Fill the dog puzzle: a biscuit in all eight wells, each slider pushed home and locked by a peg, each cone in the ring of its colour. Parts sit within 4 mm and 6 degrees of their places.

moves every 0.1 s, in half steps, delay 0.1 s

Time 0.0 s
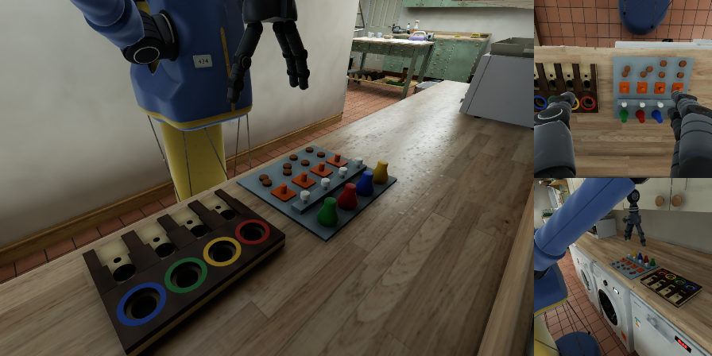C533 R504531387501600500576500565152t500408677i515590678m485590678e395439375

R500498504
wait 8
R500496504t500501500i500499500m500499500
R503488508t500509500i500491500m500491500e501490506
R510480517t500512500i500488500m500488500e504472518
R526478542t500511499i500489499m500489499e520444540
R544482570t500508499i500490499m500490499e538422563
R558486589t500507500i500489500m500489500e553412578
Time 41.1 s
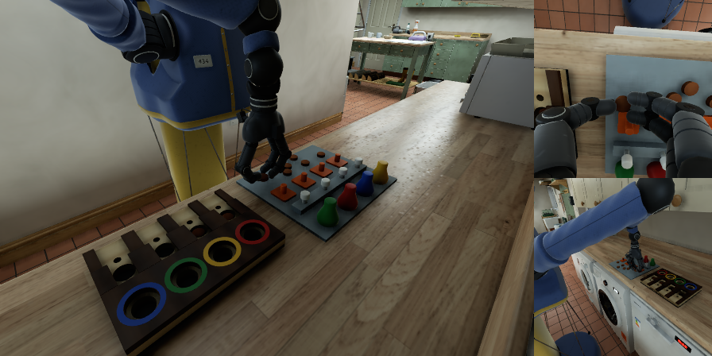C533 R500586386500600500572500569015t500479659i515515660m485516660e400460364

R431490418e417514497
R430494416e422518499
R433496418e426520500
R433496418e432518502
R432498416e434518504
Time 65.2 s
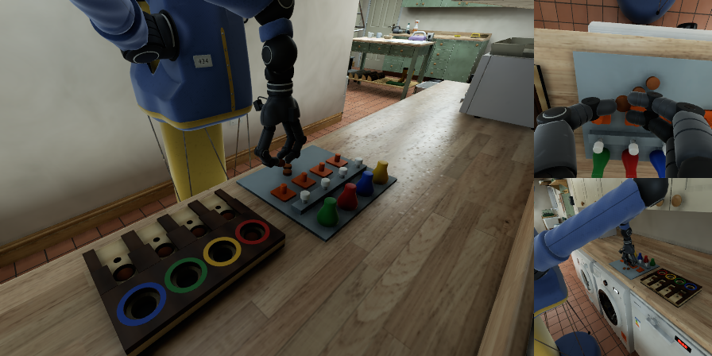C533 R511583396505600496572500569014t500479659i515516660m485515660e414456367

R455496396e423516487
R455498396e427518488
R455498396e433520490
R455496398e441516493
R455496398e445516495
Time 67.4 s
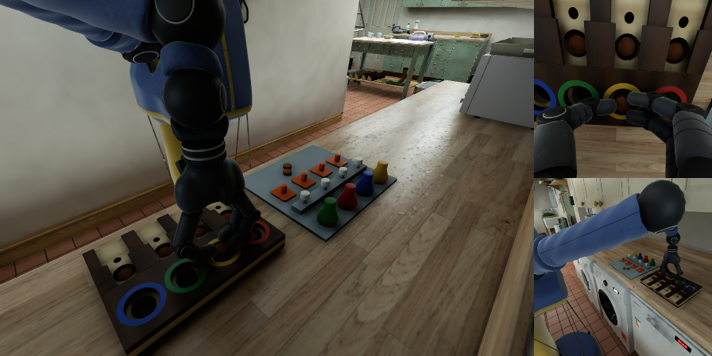C533 R483588327505600495572500569014t500479659i515516660m485516660e378469361

Rt500501500i500499500m500499500
R500500502t500498500i500502500m500502500
R500496504t500497500i500503500m500503500
R500488504t500495500i500505500m500505500
R503478510t500491500i500511500m500511500
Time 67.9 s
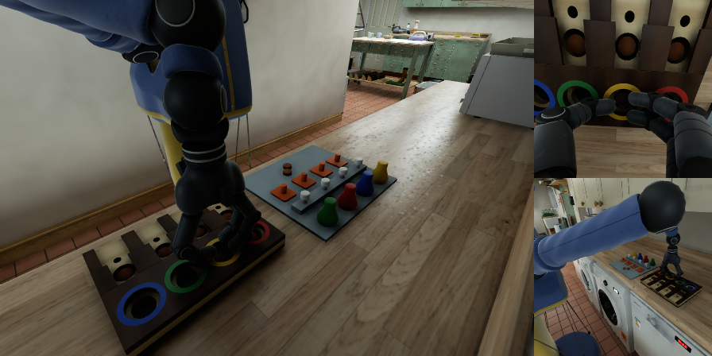C533 R483588327505600495572500569018t500477660i515518660m485518660e378469361

R511474531500502500500t500494500
R523476560500504500500t500496499
R536484585498504500500t500500499e522488502
R543490601500504500500e534484503
R545494606500506500500
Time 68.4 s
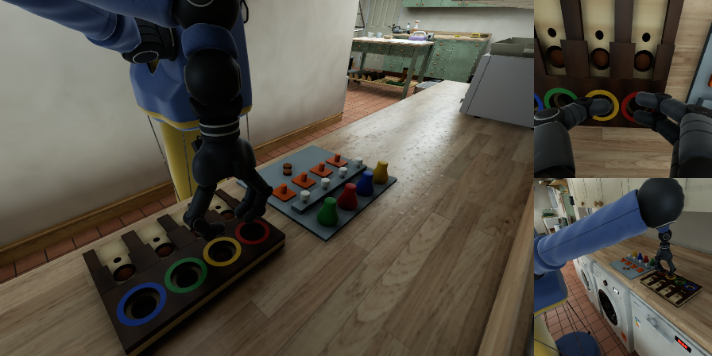C533 R488583340505600494574500567035t500470659i515528660m485528660e380466362

R546496608500506500500
R543498607502506500500e548494500
R543498607502508500500e552492501
R546498610502508500500e558494501
R546498608502506500500e562494503
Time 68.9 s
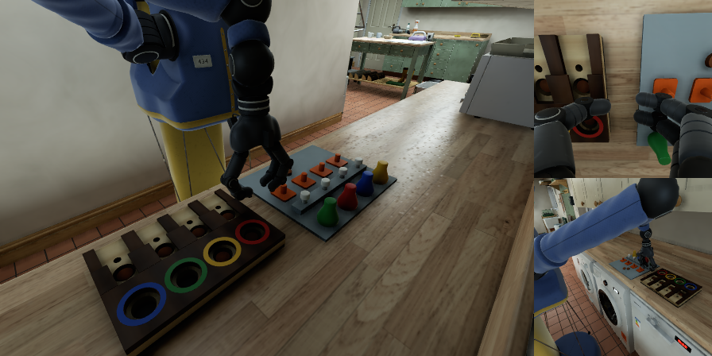C533 R500583368504600494578501562035t500471659i515528660m485528660e392462363

R546496608502506500500e567490506
R544496609500506500500
R543498607500506500500
R543502605502506500500e577498511
R541508599502506500500e575500511
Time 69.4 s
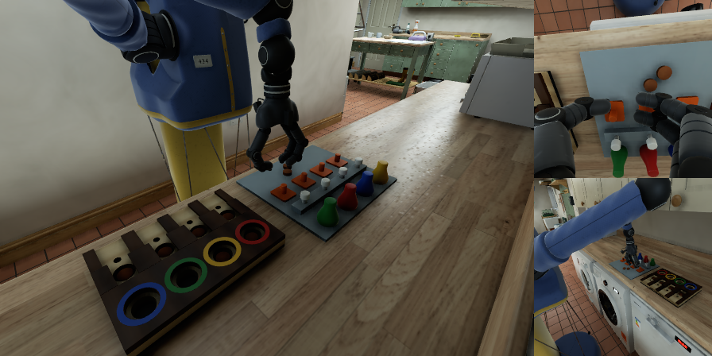C533 R511583395504600493582501558035t500471659i515528660m485528660e411459365

R536516589e573506512
R528526566502502500500e557516505
R518532541
R508526519
R501516508
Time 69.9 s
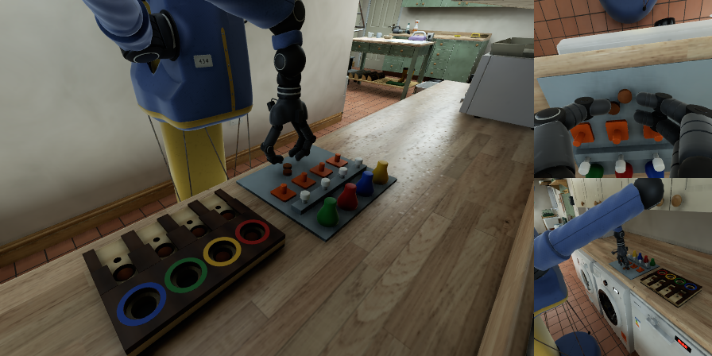C533 R519590413503600494583501555035t500471659i515528660m485528660e429460368

R498508504
R500502502
hold
hold
hold
R500506502t500506500i500495500m500495500
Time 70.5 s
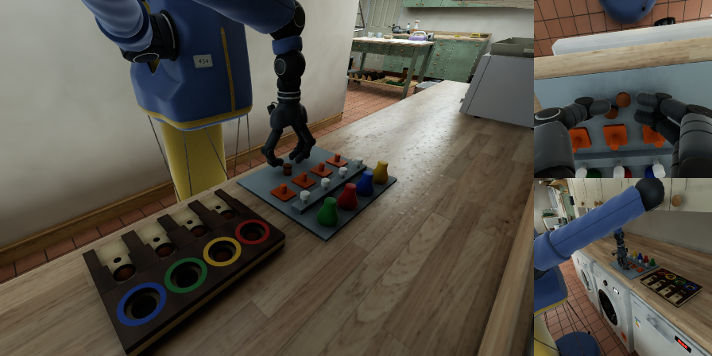C533 R519591413504600495583500555035t500471659i515528660m485528660e430462367

R500514502
R500514504i500495500m500495500
R500508504t500503500i500495500m500495500
Ri500495500m500495500
Rt500502500i500495500m500495500
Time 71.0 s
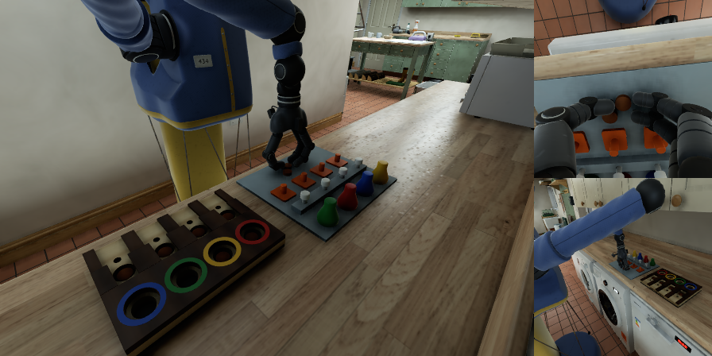C533 R519594413504600495583500555023t500477659i515522660m485522660e431464367

Rt500503500i500495500m500495500
Rt500504500i500495500m500495500
Rt500504500i500495500m500495500
R500496502t500500499i500499499m500499499
R500484500t500503498i500497498m500497498
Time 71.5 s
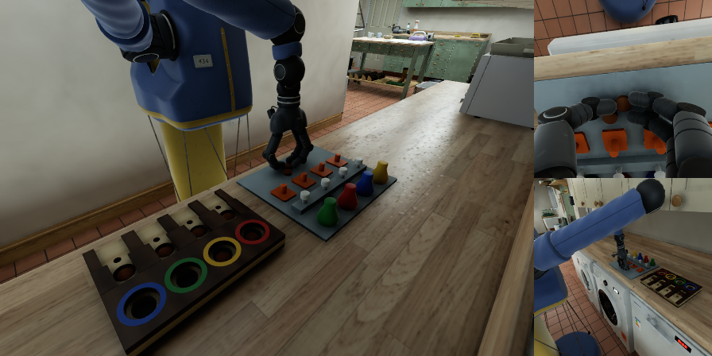C533 R519594413504600495583500555015t500479659i515517661m485516661e431464367

R498470496t500505496i500495496m500495496
R486454479t500508496i500493497m500494497e462476501
R474448456498498500500e438472497
R462458431500496500500t500509496i500493497m500493497e419486489
R456472413500496500500e410500484
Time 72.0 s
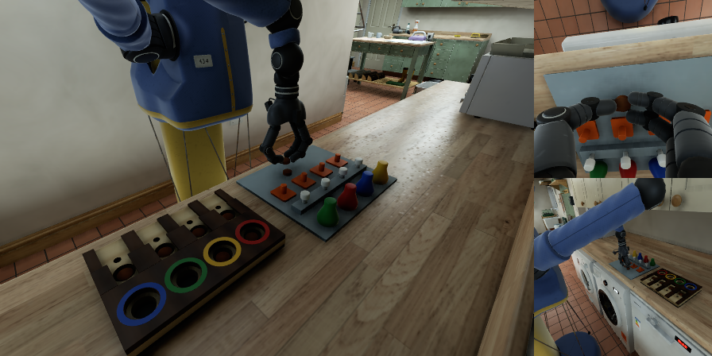C533 R516586408504600494583500556015t500479659i515516661m485516660e423459367

R454486406500496500500e412510484
R452494408500496500500e417512487
R452498408500496500500
R452498408498494500500
R451496404498494500500
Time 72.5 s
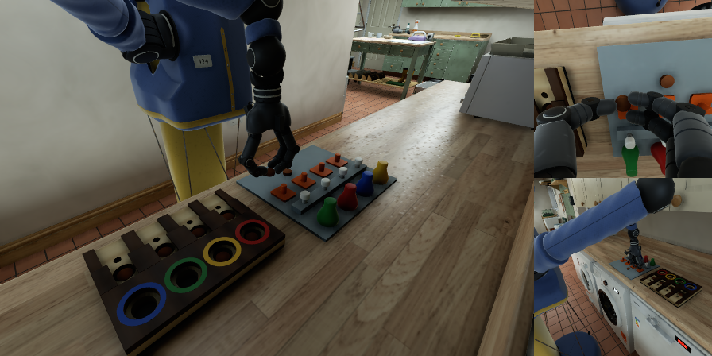C533 R504583383505600495581499559014t500479659i515516661m485516660e400461363

R450496406498494502500e435514496
R452498408498494502500e442514497
R454496406498494500500e444514499
R452498408498496500500e448516499
R452496406498496500500e452514500
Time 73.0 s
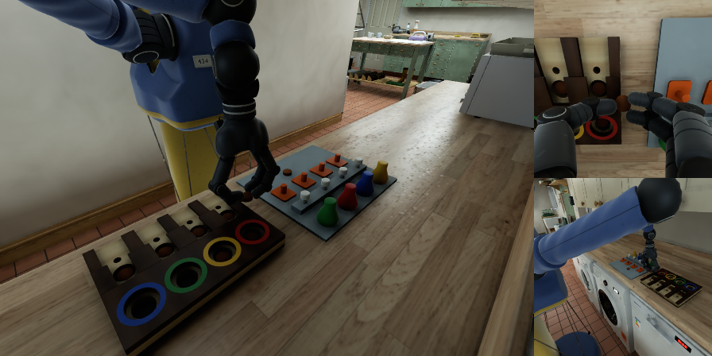C533 R491583357505600496577499564014t500479659i515516661m485516660e383465362

R452496406498496500500e458516500
R452496406498494500500e464514501
R452498408e470514501
R452500410498496500500e476512500
R457502419e482514498
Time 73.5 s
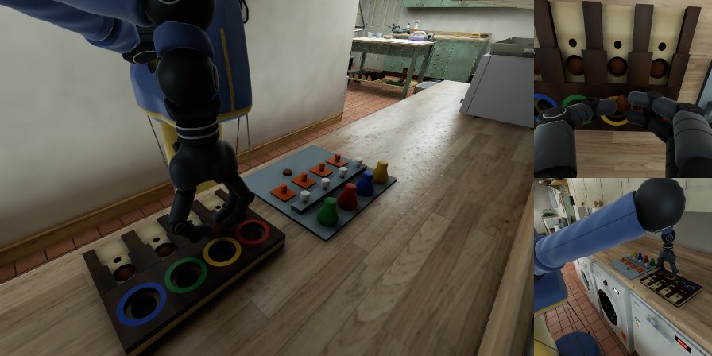C533 R478583332505600496574499567014t500479659i515516661m485516660e372468363

R464504431498498500500
R476508450
R483512469
R493512487
R498510498
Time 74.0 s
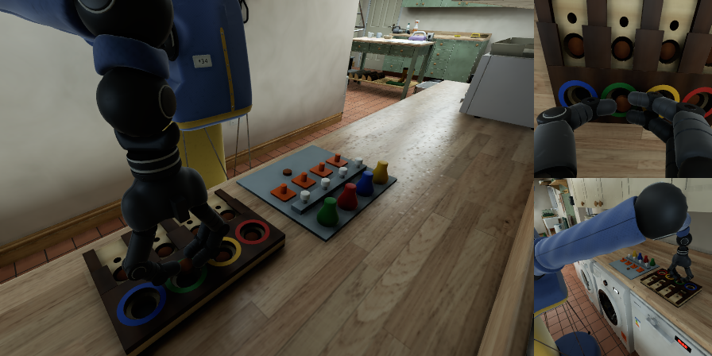C533 R470586315505600496573499568014t500479659i515516661m485516660e368471362

R500504504498498500500
R500500504
hold
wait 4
R500498504t500505497i500496498m500496498
R500500504t500499500i500499500m500499500
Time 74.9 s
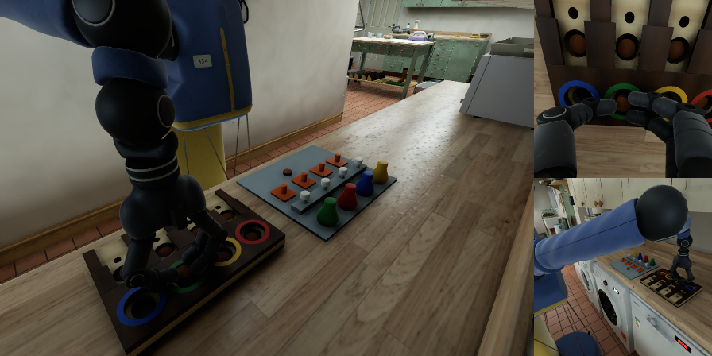C533 R469588314505600495573500569014t500479659i515516661m485516660e368472362

R500500502t500498500i500502500m500502500
R500496502t500497500i500503500m500503500
R502486504t500495500i500507500m500507500
R505478510t500492500i500511500m500511500
R515476529
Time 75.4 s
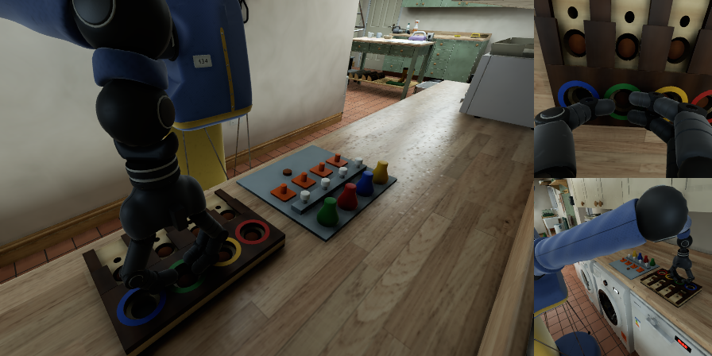C533 R469587314505600495573500569020t500476659i515519661m485519660e368472362

R527478554t500497500e514486503
R541482577
R550488594
R553494600i500500499e534492497
R553496600e540490497
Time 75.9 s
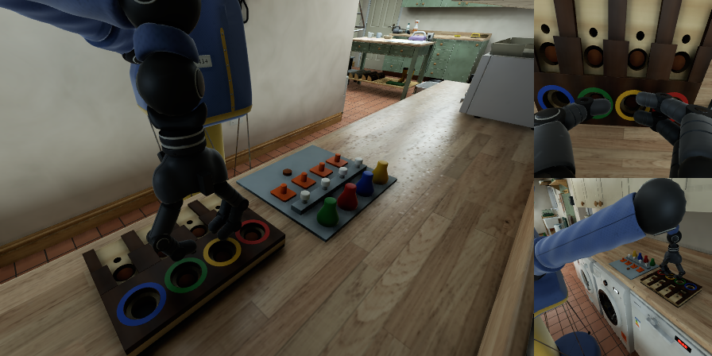C533 R478583329505600494573500569035t500470659i515528661m485528660e371468363

R553496602e542492496
R553498600e548494496
R553498600e550494498
R553496600500500500500e556492499
R553496602e558494499
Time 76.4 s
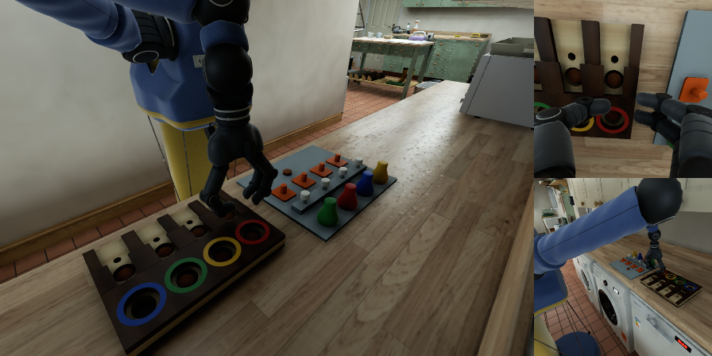C533 R491583355505600494573500569035t500471659i515528660m485528661e383464362

R553496600t500500499e562492501
R555498600e566492502
R553498600e571490506
R553498600
R553502598
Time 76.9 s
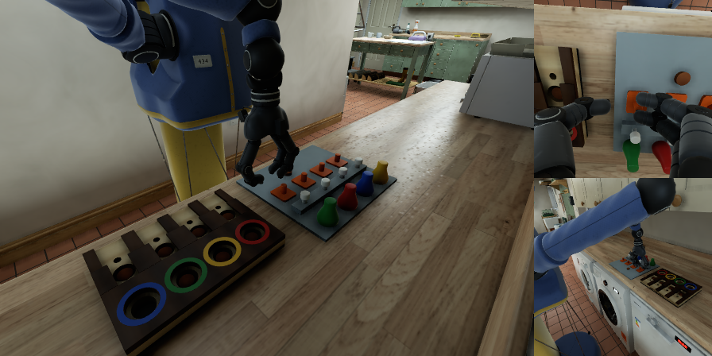C533 R506583381505600494573501569035t500471658i515528660m485528661e402460364

R548510592e575502507
R543516579e569504508
R531524559
R517530537
R508526517
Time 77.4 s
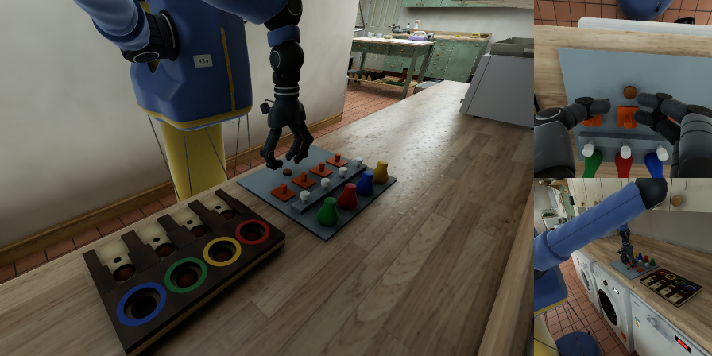C533 R517587402505600494573501569035t500471658i515528660m485528661e421460366

R503516506
R500506504
hold
hold
hold
